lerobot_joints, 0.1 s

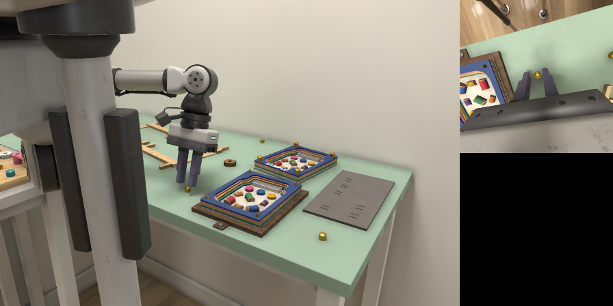R joints -47 98 79 136 63 97 110, 491 -103 31, -24 9 -97, 35 94 0, 25. Torso joints 543. Base. Camera -205 -377 371, 91 23 -35, 25 -97 1
{"j1.pos": -47.0, "j2.pos": 97.5, "j3.pos": 79.3, "j4.pos": 135.8, "j5.pos": 63.0, "j6.pos": 96.9, "j7.pos": 109.9, "grip.pos": 23, "t1.pos": 542.8, "forward.pos": 0.0, "left.pos": 0.0, "turn_left.pos": 0.0}

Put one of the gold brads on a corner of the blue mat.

{"j1.pos": -47.0, "j2.pos": 96.7, "j3.pos": 81.1, "j4.pos": 136.3, "j5.pos": 65.0, "j6.pos": 96.2, "j7.pos": 109.9, "grip.pos": 23, "t1.pos": 542.8, "forward.pos": -0.1, "left.pos": 0.1, "turn_left.pos": 0.0}
